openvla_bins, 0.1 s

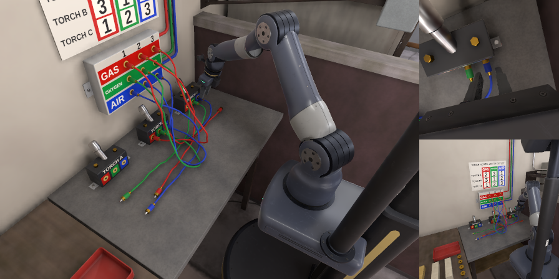R -26 -209 1219, -27 58 77, 54 -57 62, 28. Base. Camera 748, 3 -73 -69

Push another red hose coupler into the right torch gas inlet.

136 131 122 125 144 141 65 128 128 128
